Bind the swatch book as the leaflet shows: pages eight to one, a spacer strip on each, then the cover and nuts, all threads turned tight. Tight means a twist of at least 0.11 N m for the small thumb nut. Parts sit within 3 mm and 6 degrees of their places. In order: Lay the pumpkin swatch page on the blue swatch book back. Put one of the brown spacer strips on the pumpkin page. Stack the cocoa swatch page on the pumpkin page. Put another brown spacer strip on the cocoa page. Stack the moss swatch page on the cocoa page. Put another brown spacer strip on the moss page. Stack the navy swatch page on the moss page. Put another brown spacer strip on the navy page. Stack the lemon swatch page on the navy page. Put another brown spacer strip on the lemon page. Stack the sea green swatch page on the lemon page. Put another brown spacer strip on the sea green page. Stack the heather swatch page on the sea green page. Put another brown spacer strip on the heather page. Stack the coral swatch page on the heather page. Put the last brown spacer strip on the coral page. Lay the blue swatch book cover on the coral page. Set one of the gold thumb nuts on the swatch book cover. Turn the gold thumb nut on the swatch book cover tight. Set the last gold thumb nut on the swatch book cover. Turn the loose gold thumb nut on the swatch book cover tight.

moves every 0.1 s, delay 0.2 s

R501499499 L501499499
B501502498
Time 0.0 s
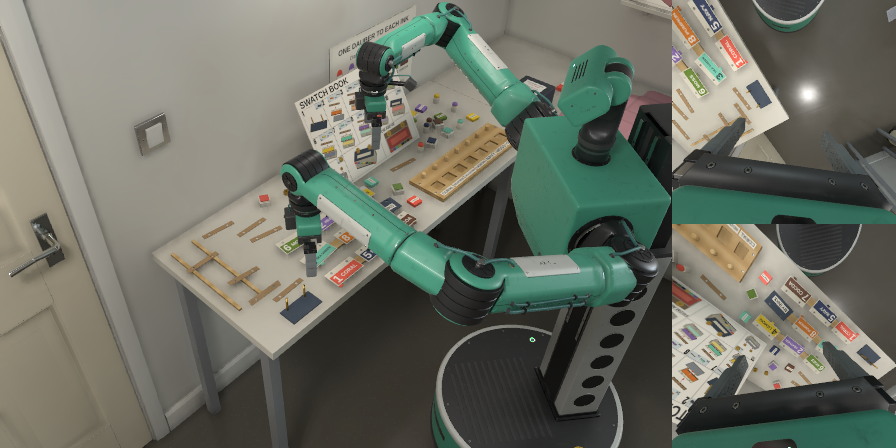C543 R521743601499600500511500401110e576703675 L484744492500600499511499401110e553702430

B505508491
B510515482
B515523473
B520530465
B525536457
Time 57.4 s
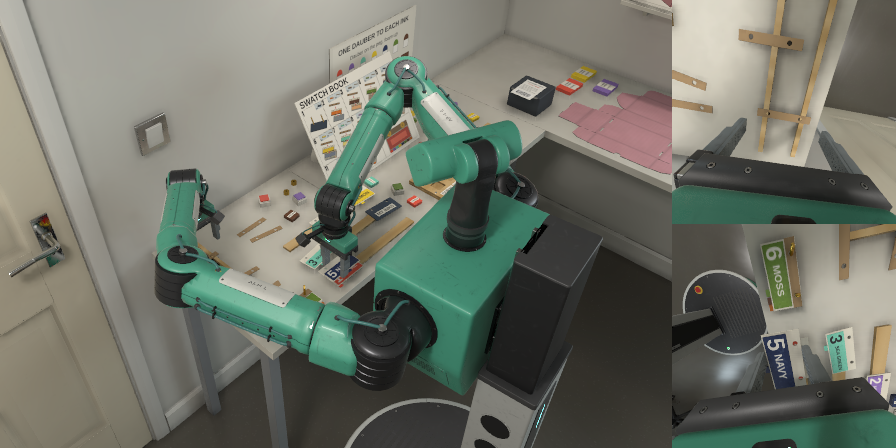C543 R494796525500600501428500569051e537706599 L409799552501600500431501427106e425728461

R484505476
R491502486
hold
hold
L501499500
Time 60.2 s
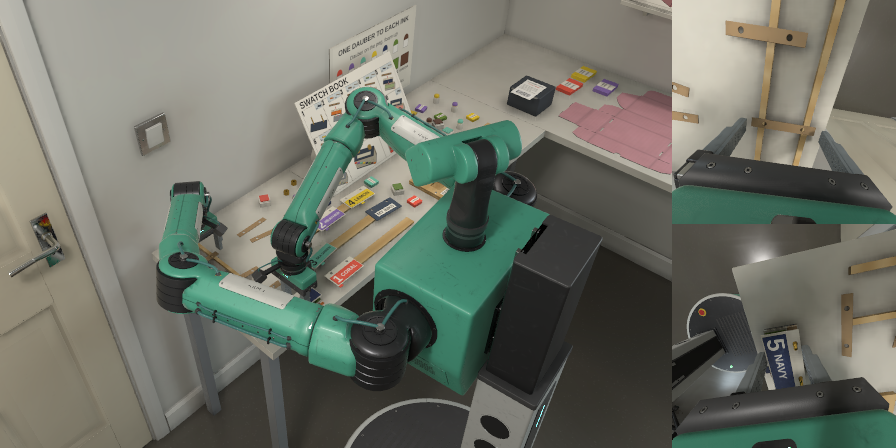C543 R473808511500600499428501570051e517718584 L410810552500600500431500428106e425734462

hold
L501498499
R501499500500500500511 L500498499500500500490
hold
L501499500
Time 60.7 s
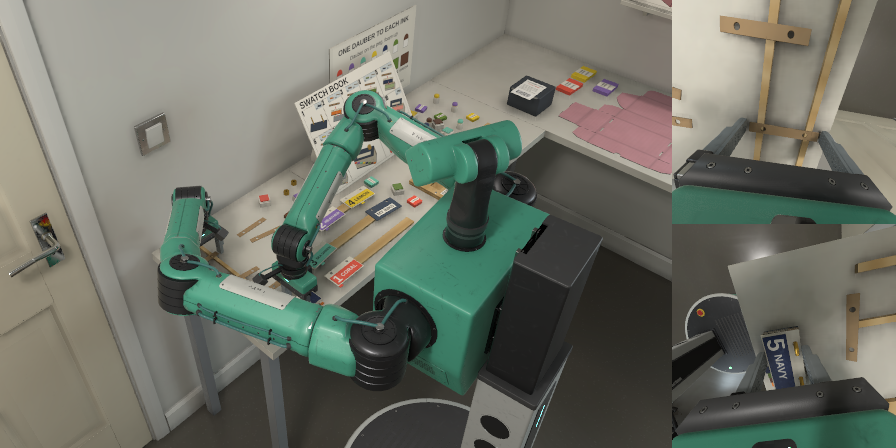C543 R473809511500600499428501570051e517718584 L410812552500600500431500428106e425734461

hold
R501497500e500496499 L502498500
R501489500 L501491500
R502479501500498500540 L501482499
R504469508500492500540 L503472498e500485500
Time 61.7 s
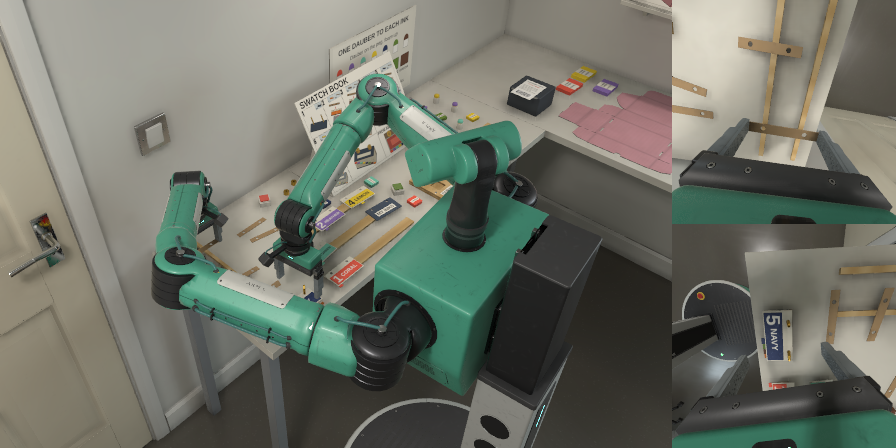C543 R477794521500600499415501552105e531710595 L414797549500600501431500428099e424724456

R520495550500481500500e544500528 L541494477
R520495549501482500500 L541496477
R519496550501482500500 L541498478e498493489
R519498551500481500500 L540500478e499493492
R519500550500481500500 L540503478
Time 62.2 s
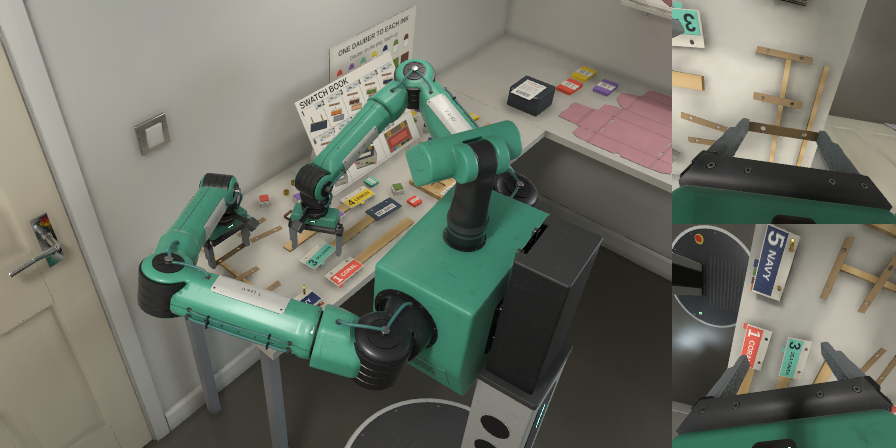C543 R487792550500600499402500519105e556711611 L435793538499600501431500428099e421718446

R519501550501481500500 L540505478
R519502549501481500500 L539506478
R519504550500481500500 L539508478499501499500
R519505550500481500500e536508506 L537509480e501500503
R519506549501481500500e533507504 L534508482
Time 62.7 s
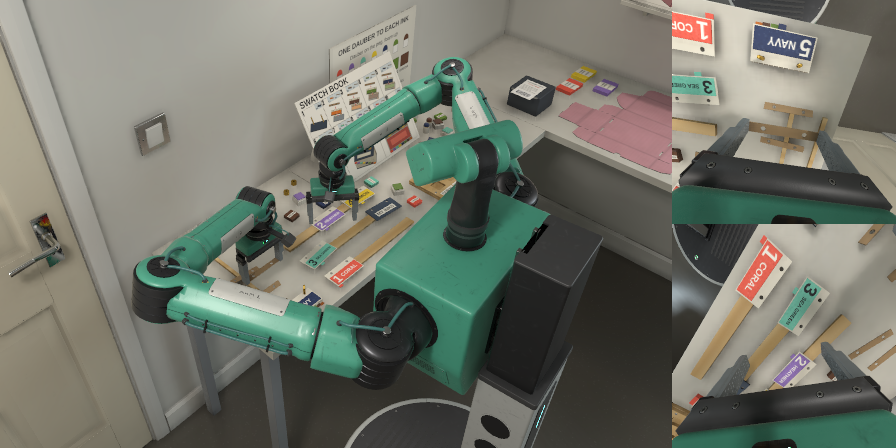C543 R498792578500600499402500482105e581717619 L457796526499600501431500428099e421717443

R518507548501481500500e530509503 L526505485
R518508548500481500500e528511502 L518504489
R518508548500481500500e525510501 L509502494
R517507545501483500500e520507500 L503500498
R513505535501486500500
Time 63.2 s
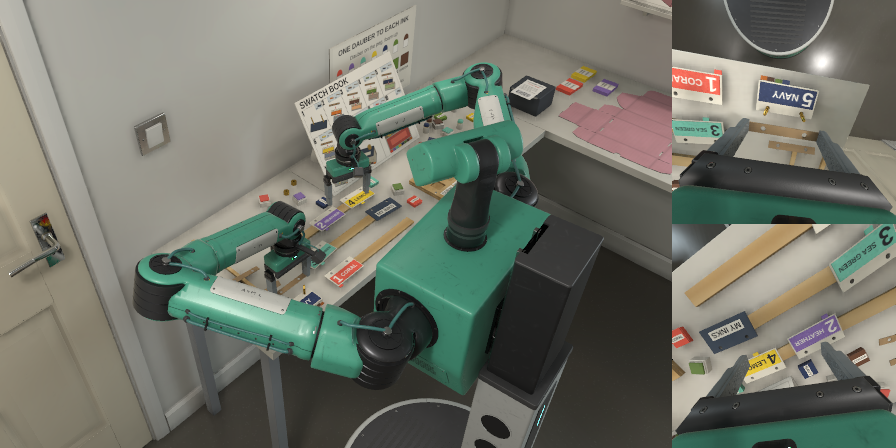C543 R509797608500600499416500445105e599721620 L471799518500600500430500428099e421717444

R509503523501490500500
R504501511
hold
R500499499500500500500
hold
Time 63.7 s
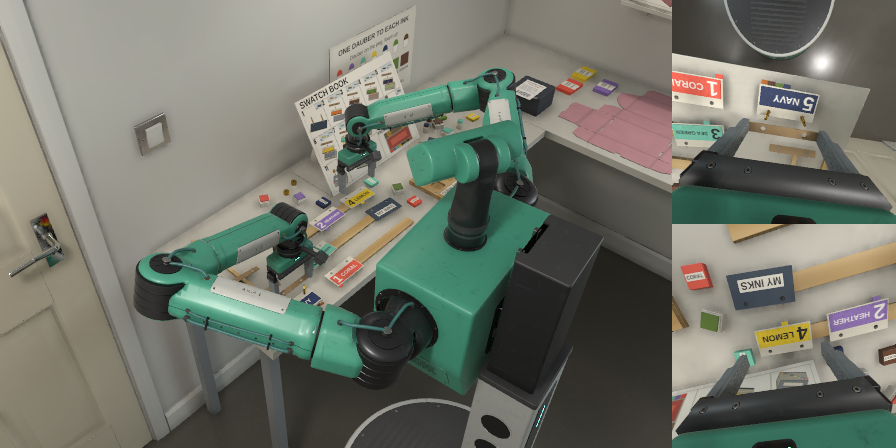C543 R513799620500600499425500433105e604723620 L471799518500600500430500428099e421717444

hold
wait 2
R500498497
L499500498
R500498498
hold
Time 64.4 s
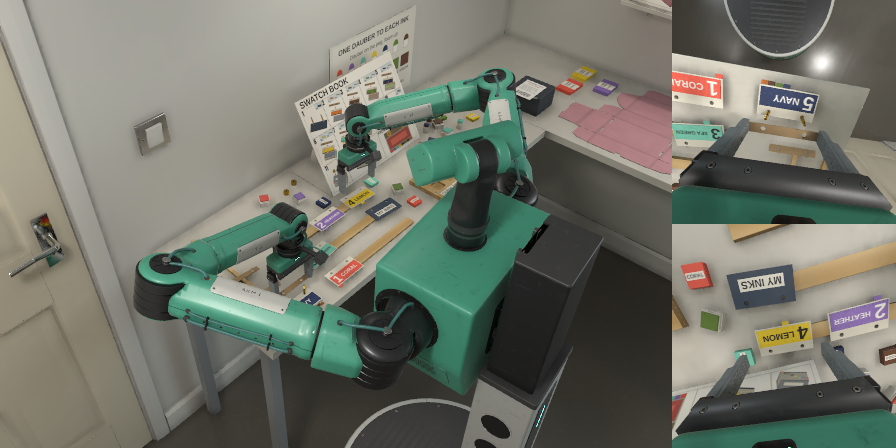C543 R513799620500600499425500433105e604723620 L471799518500600500430500428099e421717444

hold
L503499497
L506500495
L506500494
L504501495
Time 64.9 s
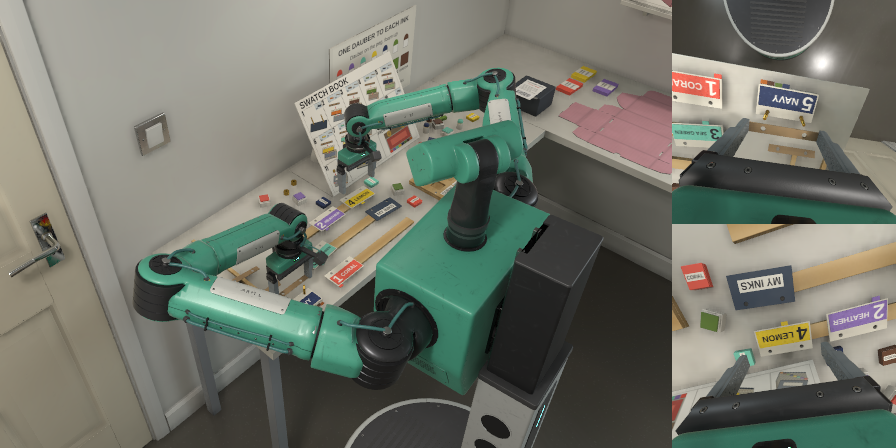C543 R513799620500600499425500433105e604723620 L472800517500600500430500428099e421717444

L502502497
R499500499 L501503498
R498506500 L501504499
R498514501501499501500 L501506499
R498518501 L500510499
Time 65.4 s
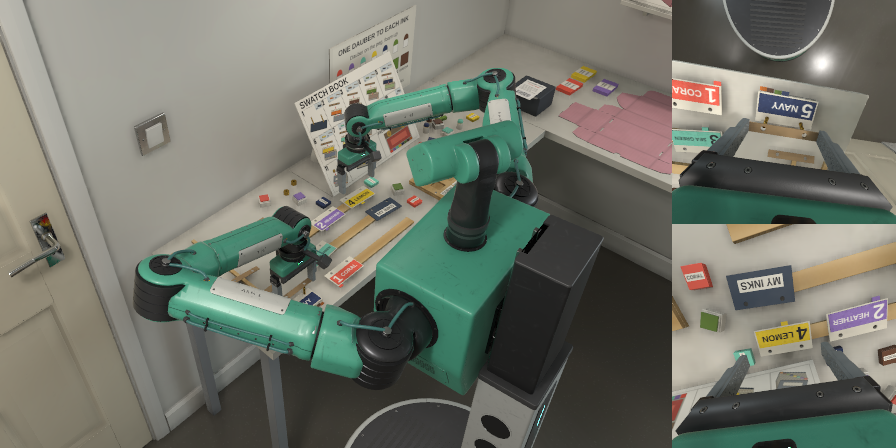C543 R513800620500600499425500433105e603724620 L473801516500600500430500428099e421718444

R499518500 L500513498
R499517499 L500515498
R500514498 L500514499
R500508498 L500508499
hold
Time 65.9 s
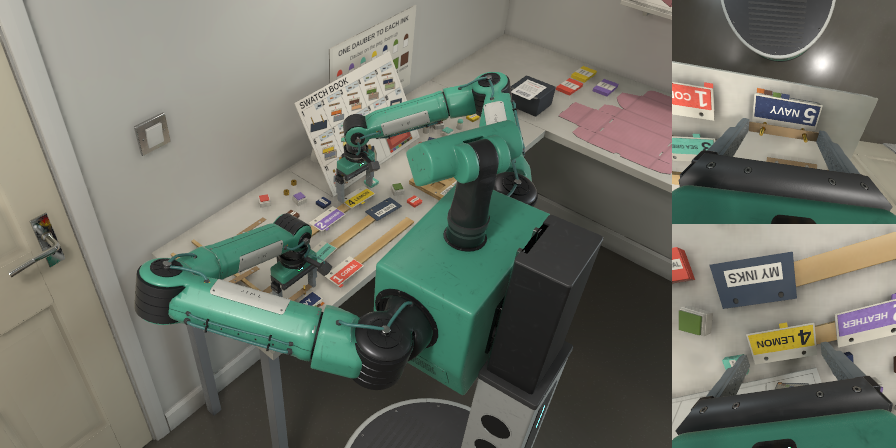C543 R512810621500600500426500433105e601727620 L473809516500600500430500428099e421722446

hold
hold
R500499499501500500492 L500499499501500500510
L500499499501500500507
hold
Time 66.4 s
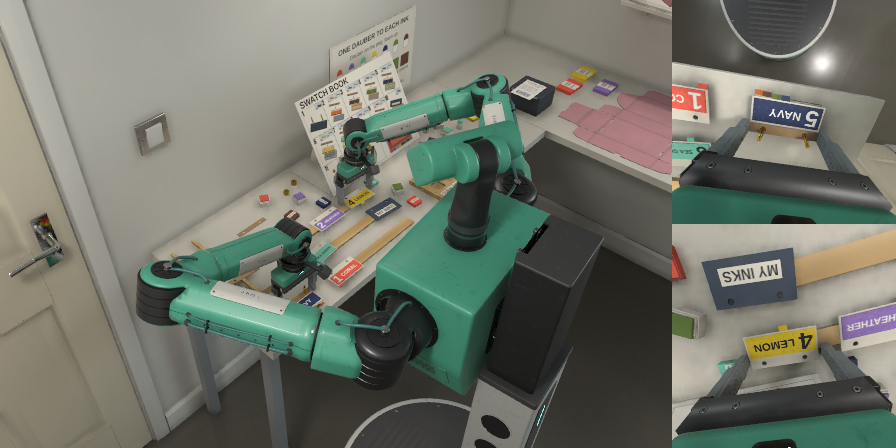C543 R512811621499600500426500433099e601728620 L473809516500600500430500428109e420723445

hold
R501497499500501500497 L500498499
R501489499e498495500 L500491499
R500479498e499489499 L500482499
R498466494500499500500 L497470497
R496460486 L492464493500499500500
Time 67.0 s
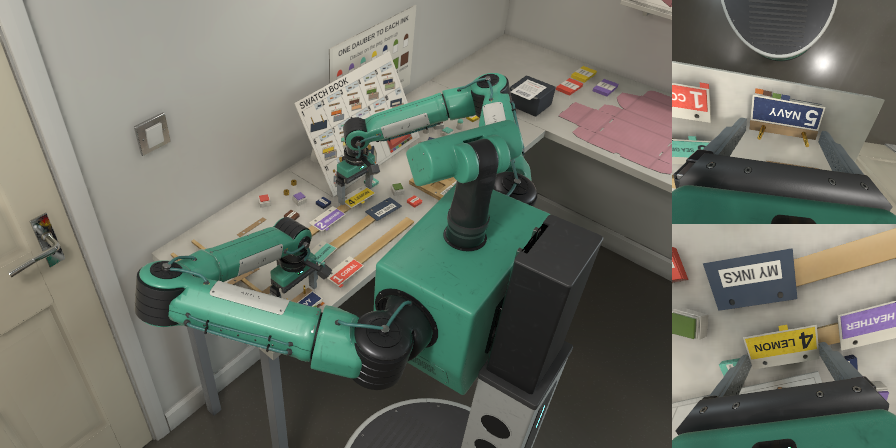C543 R512807621499600500425500433099e602725620 L473805516500600501430500428106e421720444

R492469470 L479469485500498500500e498482471
R488484455500499499500 L466480478500497500500
R485492449 L459486474
R484493448500499500500 L458488474500498500500
R486494447e470491498 L459489474500498500500
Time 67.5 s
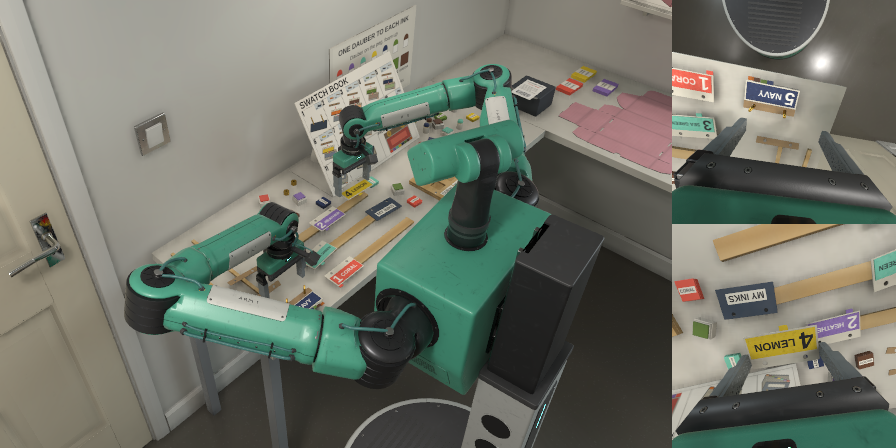C543 R508794606500600500427500432099e596720620 L462792509500600501433500426106e419714426

R487494448e466490497 L459491474500498500500e504500461
R486495448500499500500e464492496 L458494474499497501500
R485497448e460494494 L458495474499497501500
R485499447e458495492 L458498474500498500500
R486500448499499500500e456497489 L459500474500498500500
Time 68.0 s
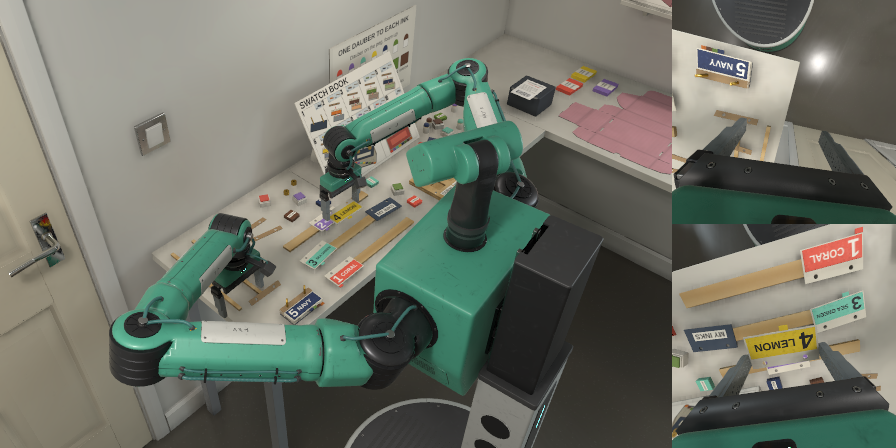C543 R499792577500600501427501431099e577715618 L438787495500600500436500423106e421715403

R486501448e455497487 L460501475500498501500
R486503449e454497484 L463501477500498501500
R487505449500499500500 L473501482
R487506449 L482500488500499500500
R486507450 L491500495
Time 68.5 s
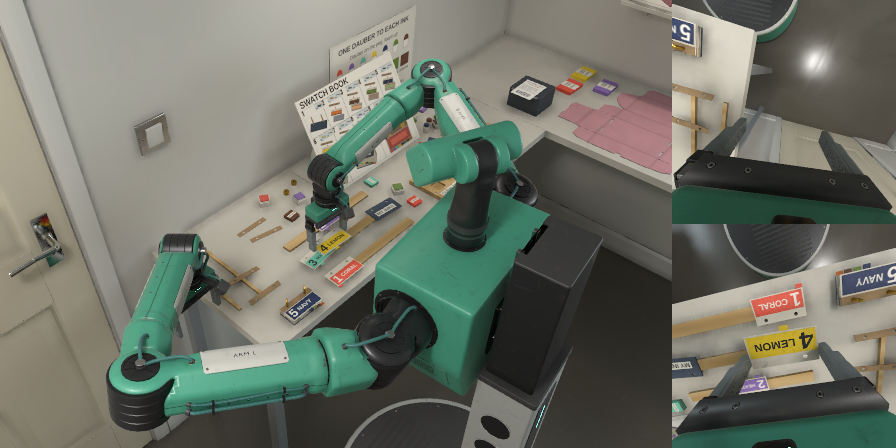C543 R491793549500600501428501430099e552713609 L416788482500600500439501421106e424718389

R486508450499499501500e455504472 L498499499
R487508451
R488507454
R492505464500499500500
R495503475
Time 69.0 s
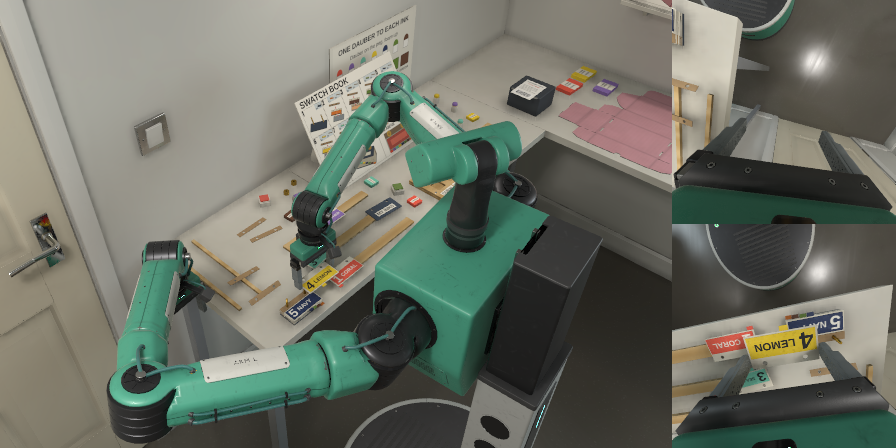C543 R482797521500600501429501429099e528715594 L413788480501600500439501421106e424719388

R498501488
hold
hold
hold
hold
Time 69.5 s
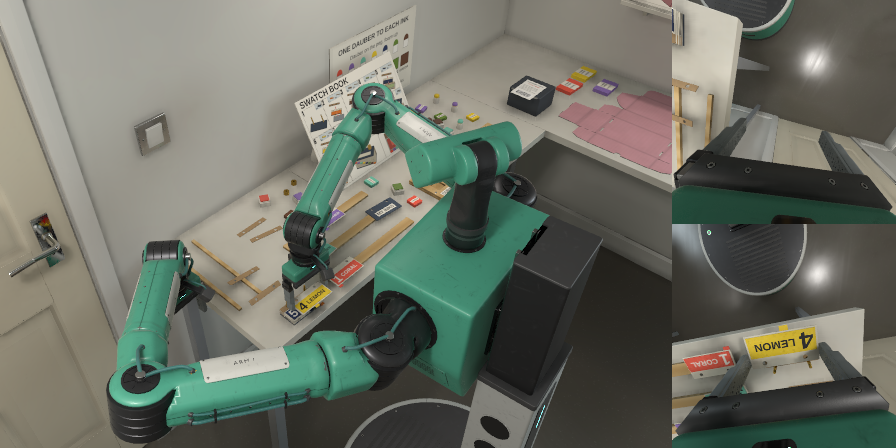C543 R480799512500600501430501429099e522716589 L413788480500600500439501421106e424719388

hold
L502499500
R502500502 L502499501
hold
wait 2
R494499504
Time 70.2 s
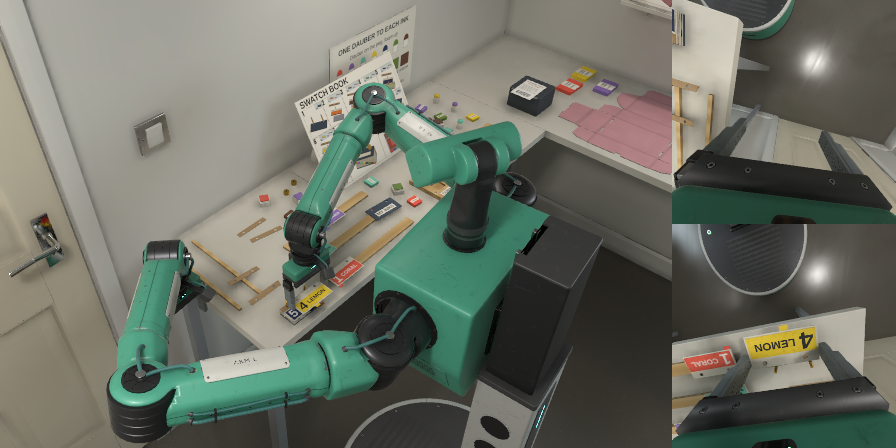C543 R480799512500600501430501429099e523716589 L413788480500600500439501421106e424719388

R487500507499499501500
R486501507
R489501506
R495501503
R499502501 L502498500
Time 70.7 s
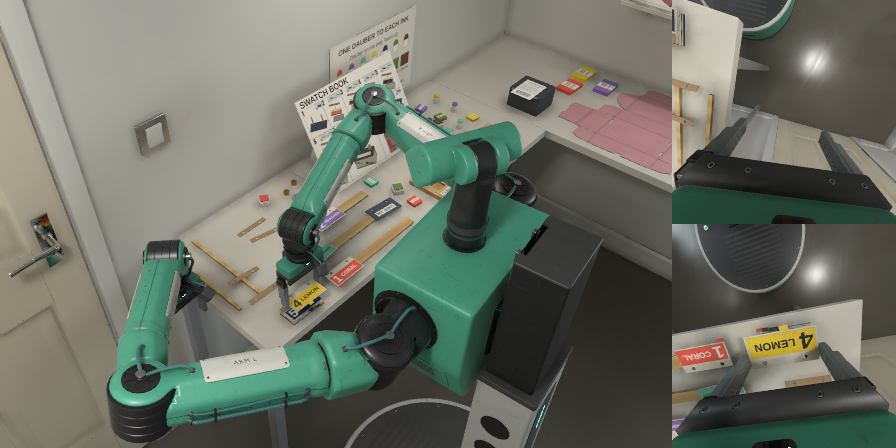C543 R475800515500600500431500428099e523718590 L413788480500600500439501421106e424719388

R501504500
R501506500
R501509500
R502512500
R502513500e497505498
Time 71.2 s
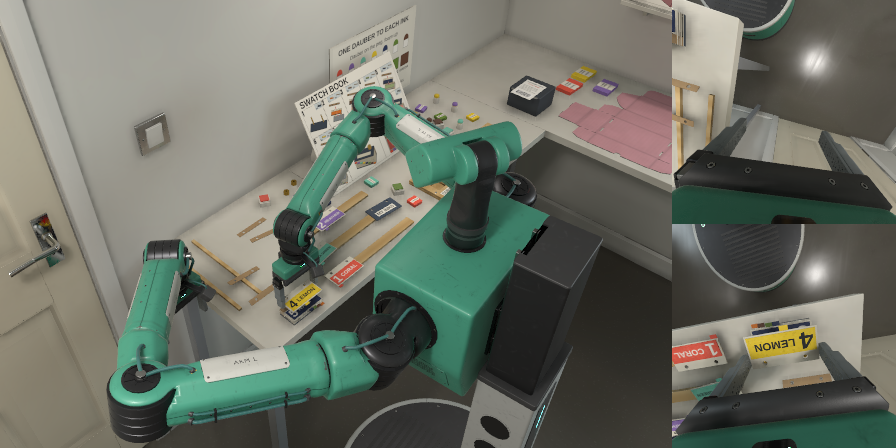C543 R474803515500600500430500428099e522720590 L413788480500600500439501421106e424719388

R501512500
R501507500
hold
hold
hold
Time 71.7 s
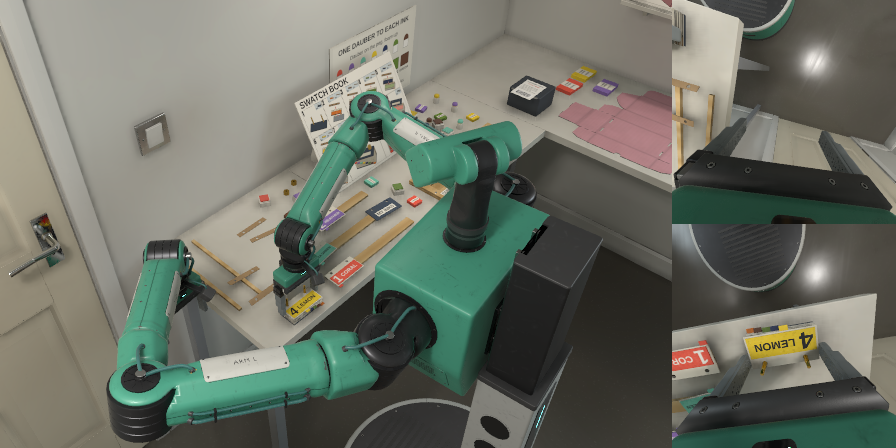C543 R474808515500600500431500428099e521722589 L413788480500600500439501421106e424719388

R501499500500500501504
hold
R501499500500500500500
hold
R501494500
R501484501
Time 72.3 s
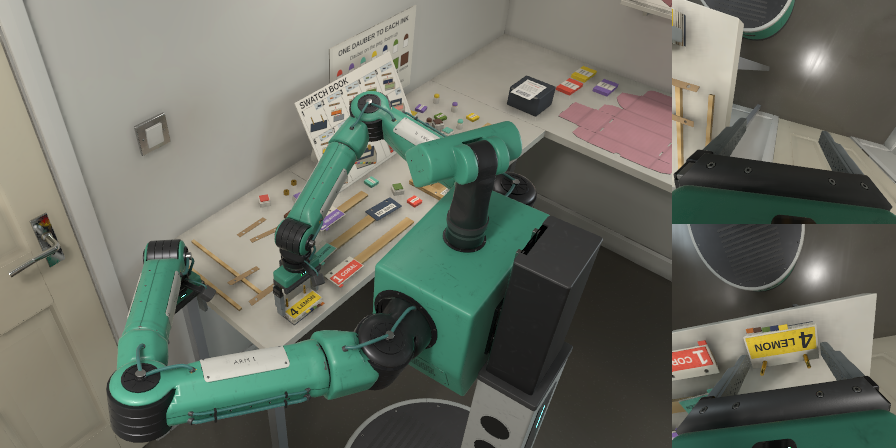C543 R474808515499600500431499428103e521722589 L413788480500600500439501421106e424719388

R499474506500500500505
R495469515
R488472527
R482483540
R478491548
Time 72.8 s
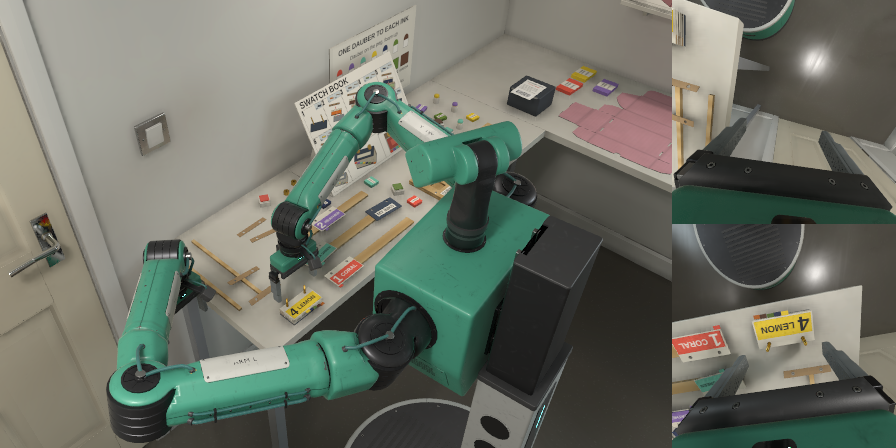C543 R471796522499600500431499428108e526716593 L413788480500600500439501421106e424719388

R477494550
R477495549e510503509
R477498549e508503507
R477501549
R478505549
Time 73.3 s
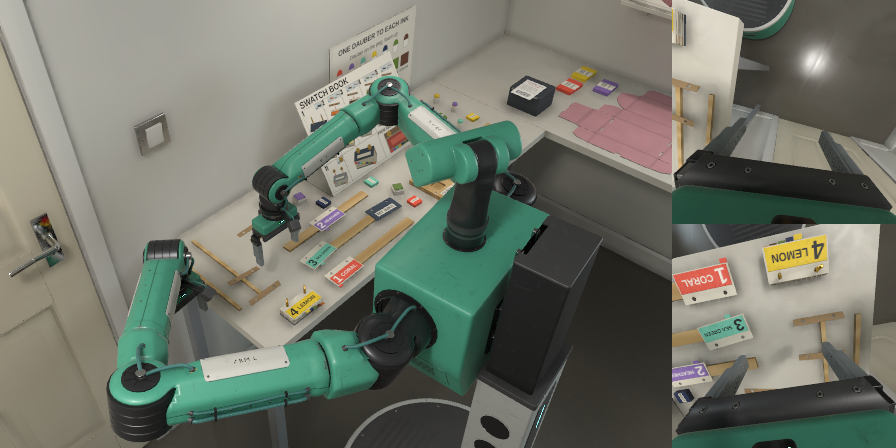C543 R456792551500600499431499428108e533717599 L413788480500600500439501421106e424719388

R478508549
R478510548501499500500
R478512547
R479512545
R482511538
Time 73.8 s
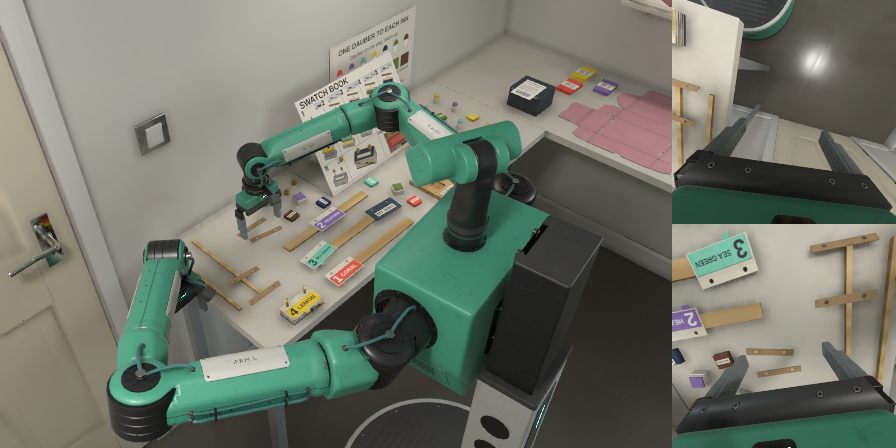C543 R443798578500600499431500427108e533724600 L413788480500600500439501421106e424719388

R487508529
R493504517
R497501507
hold
hold
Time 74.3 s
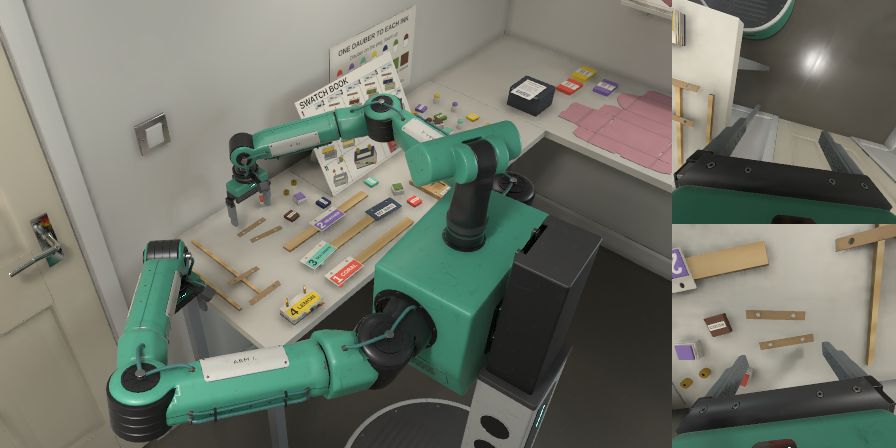C543 R438801589500600500431500427108e530729598 L413788480500600500439501421106e424719388

hold
R501506498
R500514497
R500518497
R501518498e495509496
R502517499e494508496
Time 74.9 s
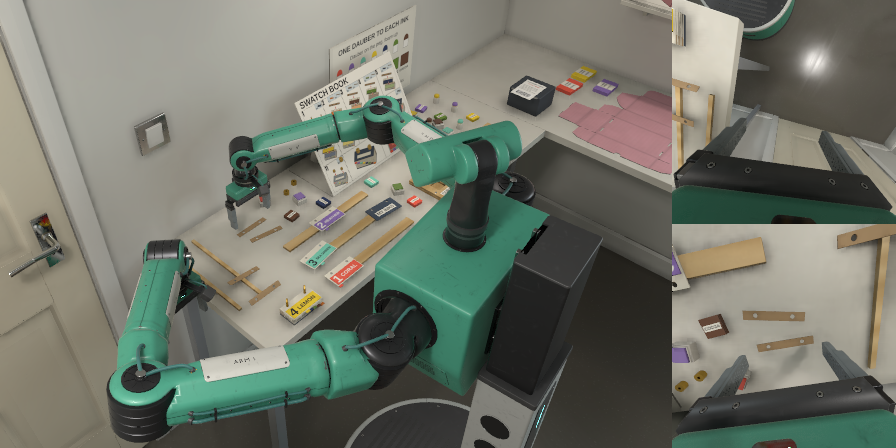C543 R437806588500600500431500427108e529732597 L413788480500600500439501421106e424719388

R501514500
R501508500
hold
R501500500
hold
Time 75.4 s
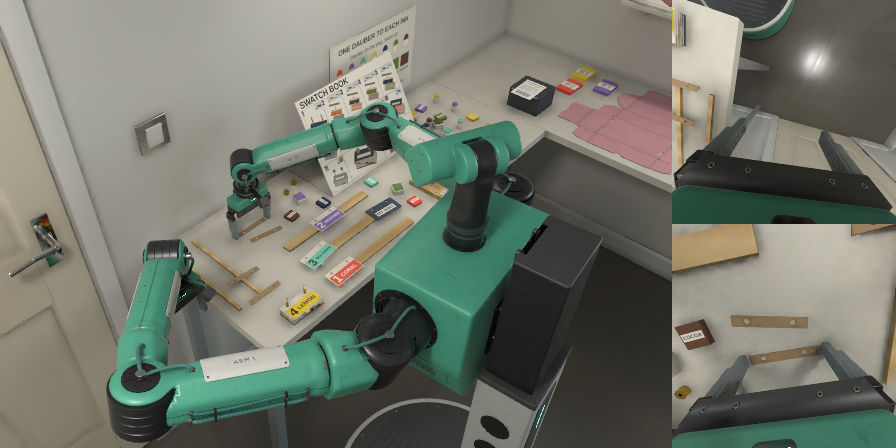C543 R437813588500600500431500427108e528735597 L413788480500600500439501421106e424719388

R502500500500501500489
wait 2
R501500500500500500497
R501498500
R501490500
R502478500
R503464498
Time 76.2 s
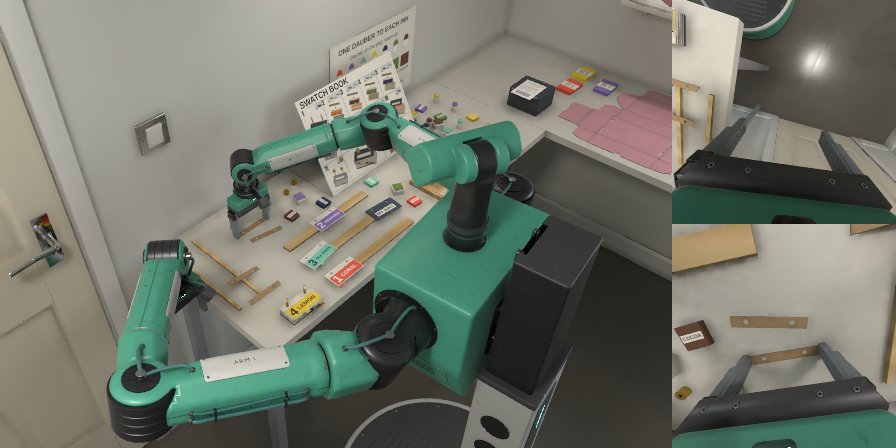C543 R437811588500600500431500428099e528734597 L413788480500600500439501421106e424719388

R505457492
R513465476
R521479460
R524488453
R525492452e504488501
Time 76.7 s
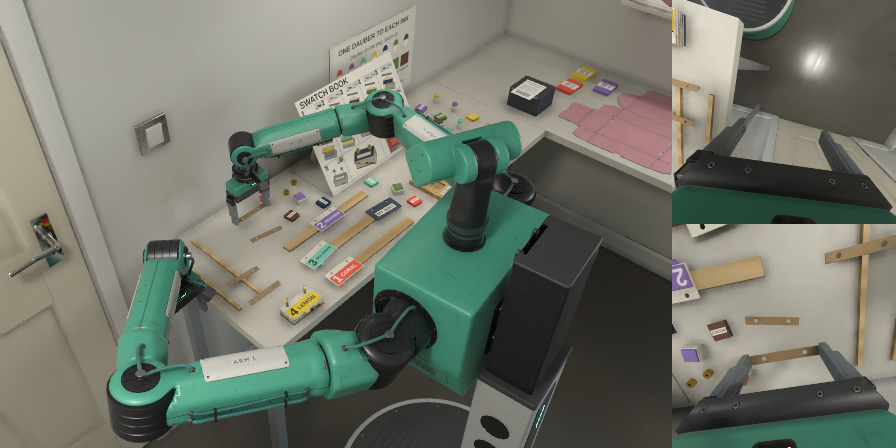C543 R442794578500600500431500428099e532723599 L413788480500600500439501421106e424719388

R525495451e502488499
R525497450
R525500450
R525503451
R525506452
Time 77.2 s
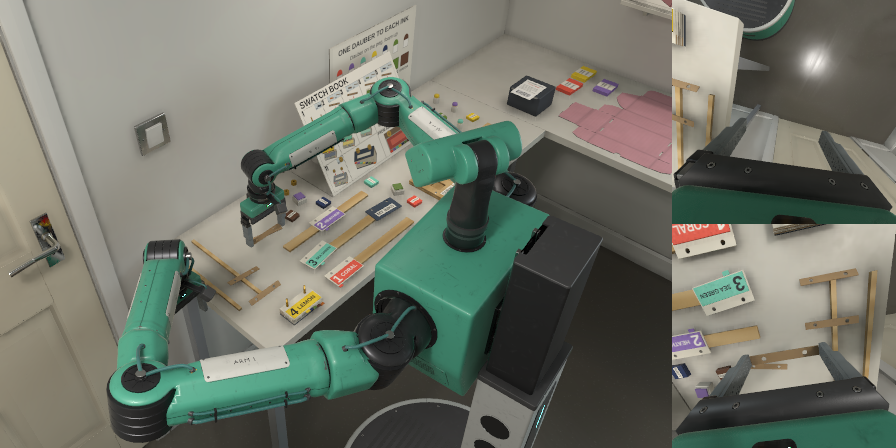C543 R454792553500600501431500428099e533717599 L413788480500600500439501421106e424719388

R525507452
R524508453e485499487
R522508456e484498485
R518507465
R513505477
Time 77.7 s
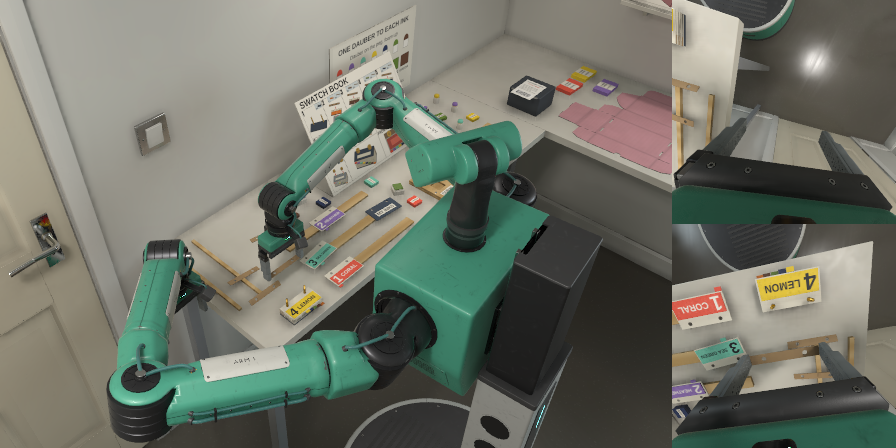C543 R468797525500600501431500428099e526716593 L413788480500600500439501421106e424719388

R507502489
R503499497
hold
R501499500
R501500500
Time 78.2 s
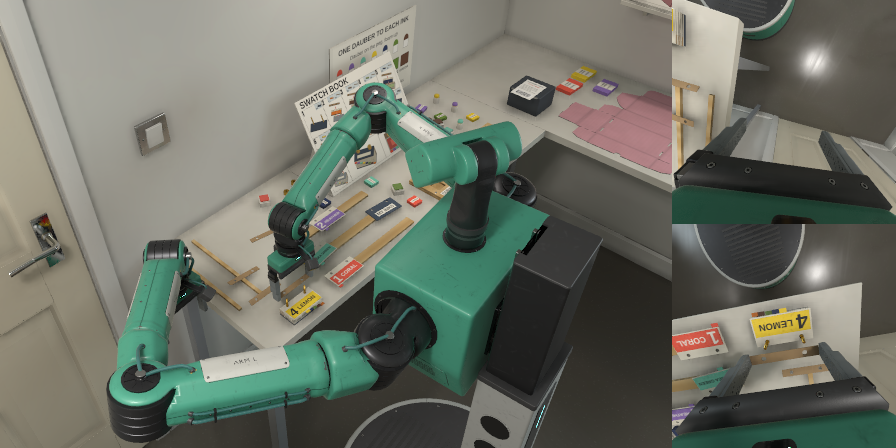C543 R471798518500600500431500428099e523717590 L413788480500600500439501421106e424719388

R502501498
R504501496499501500500
R505502495
R504502496
R503502498
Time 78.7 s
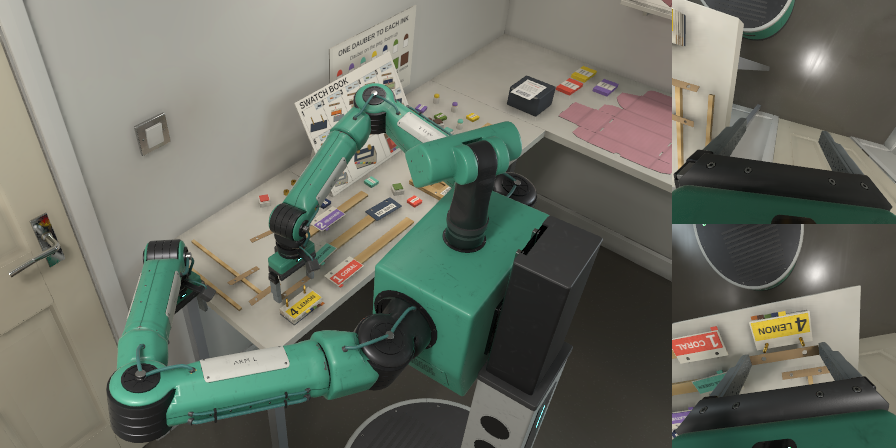C543 R472799517500600499430500429099e523717590 L413788480500600500439501421106e424719388

R502503500
R501505500
R501506500
R501508500
R501511500
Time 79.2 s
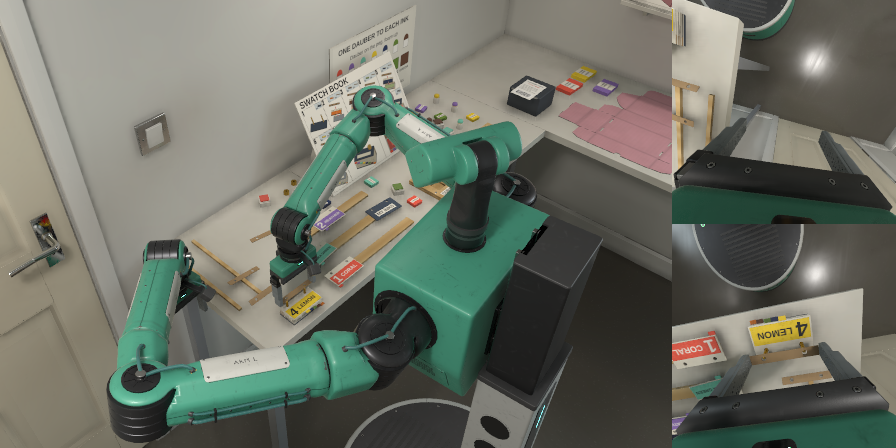C543 R472802516500600499430500429099e522719590 L413788480500600500439501421106e424719388

R501512500
R502511500
R502506500
R501501500
hold
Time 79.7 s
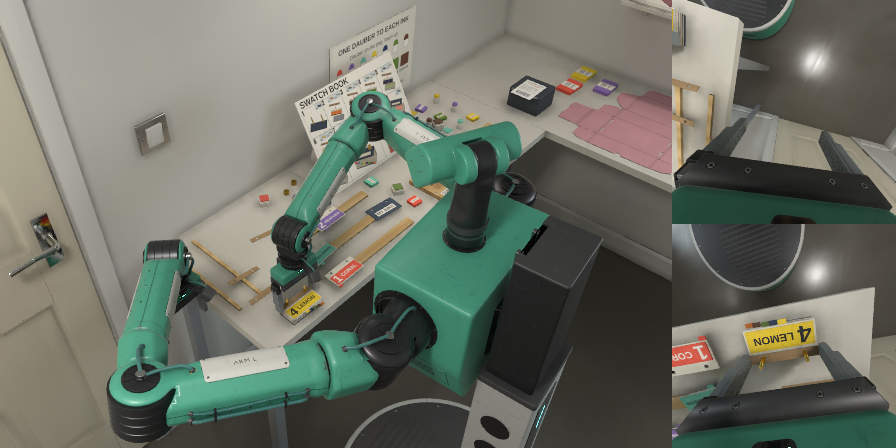C543 R472808516500600499430500429099e521722589 L413788480500600500439501421106e424719388

hold
R501499500500500500507
hold
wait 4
R502498500
R502489500
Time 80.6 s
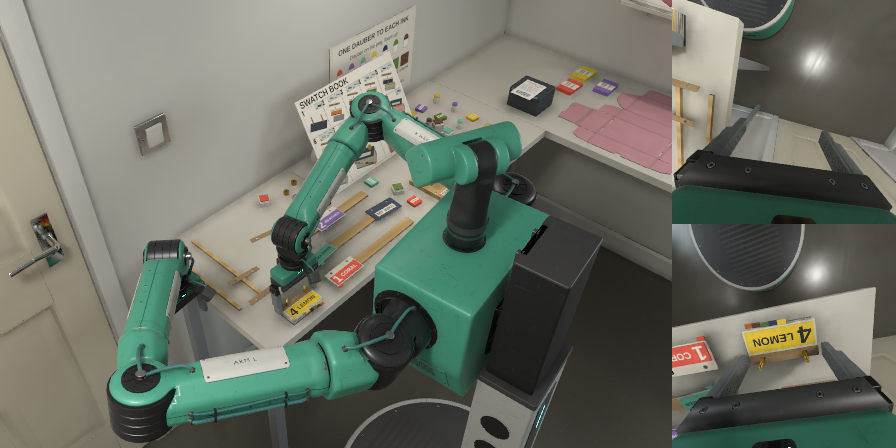C543 R472808516500600499430500429106e521722589 L413788480500600500439501421106e424719388

R501479502
R504472512500499501500
R507471524500497500500
R510479538500497500500e529488523
R513491549500496500500e536494528
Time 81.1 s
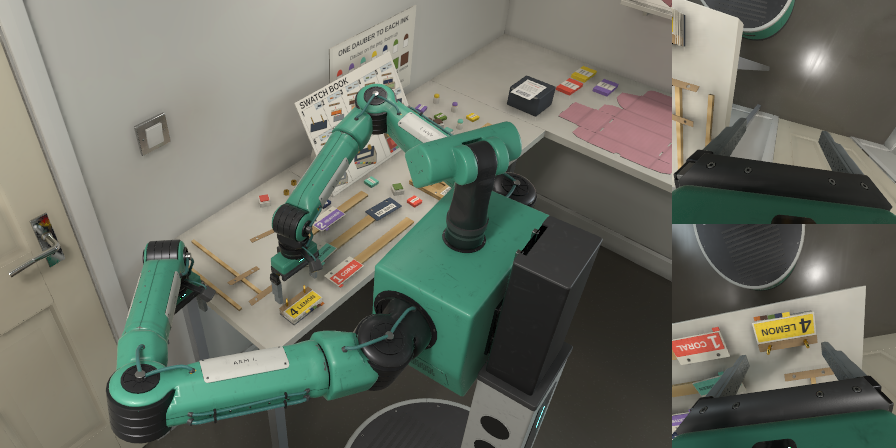C543 R474796523500600499432499427106e527716594 L413788480500600500439501421106e424719388

R514499553500496500500
R515503553500496500500
R514507551500497500500
R513510547501497500500
R510509537501497500500e524505512
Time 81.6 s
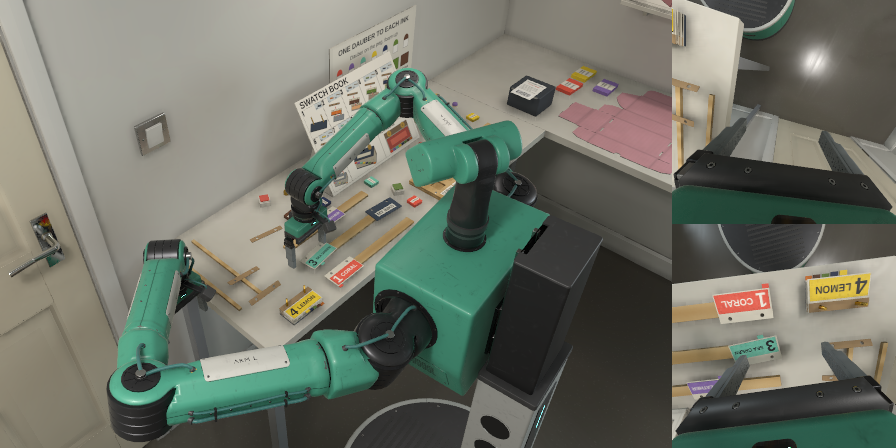C543 R480796549499600499437499422106e549717609 L413788480500600500439501421106e424719388

R507506525
R504502513
hold
hold
hold
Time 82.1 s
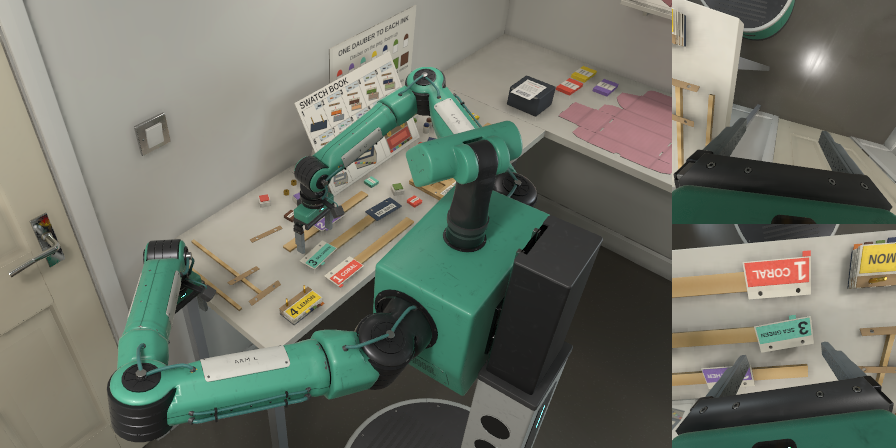C543 R483799561500600500439499421106e557719613 L413788480500600500439501421106e424719388

hold
R501507498500499500500
R501515496
R501519496
R501518497
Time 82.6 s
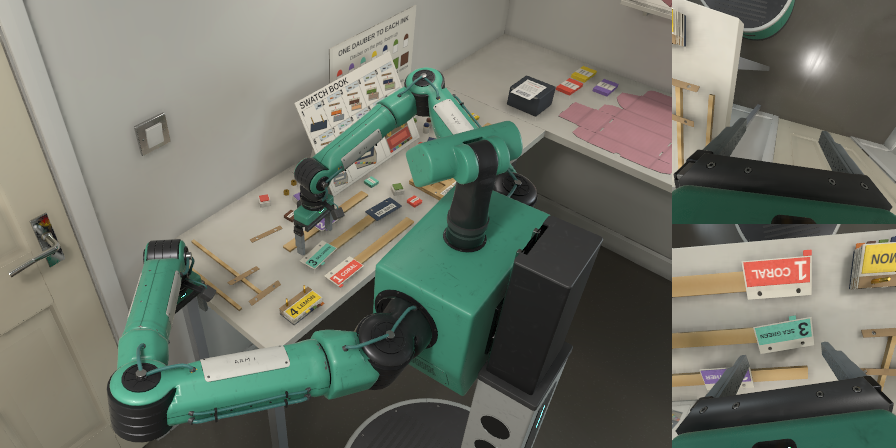C543 R483803561500600500440500420106e556720613 L413788480500600500439501421106e424719388

R501517499
R502515500
R501509500
R501502500
hold
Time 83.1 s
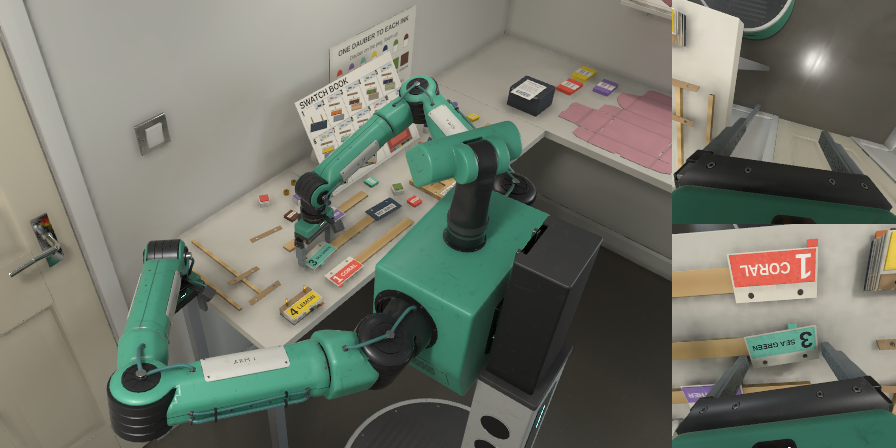C543 R483811560500600500440500420107e554725612 L413788480500600500439501421106e424719388

hold
R501500500500500500490
hold
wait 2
R501495499
R501486500
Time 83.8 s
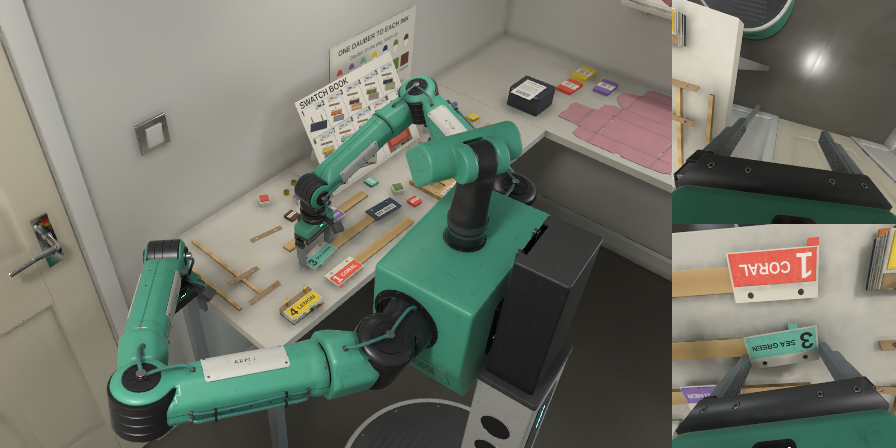C543 R483811560500600500440500420099e554725612 L413788480500600500439501421106e424719388

R501474499e504485500
R500463496500501500500e502480498
R500464484500503500500e496480495
R499476466500503500500
R498488455500503500500
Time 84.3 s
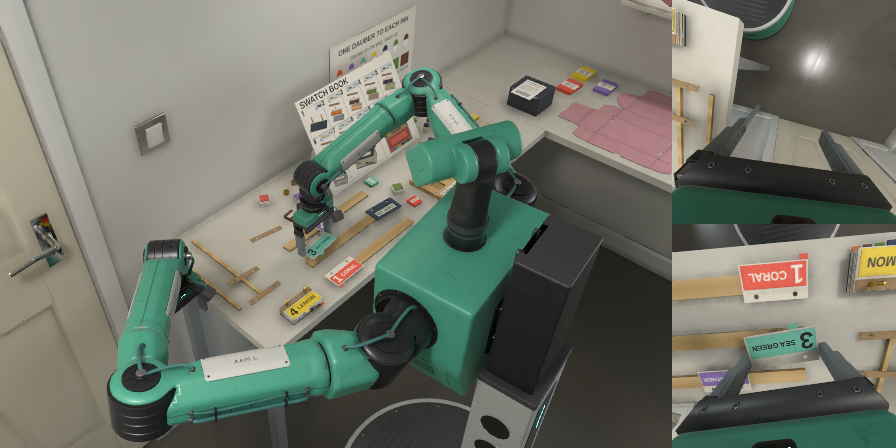C543 R483797557500600500438500422099e554717611 L413788480500600500439501421106e424719388

R497494450500503500500
R497499449499503500500
R498503450499503500500e463499475
R498505451500503500500
R498507454500503500500
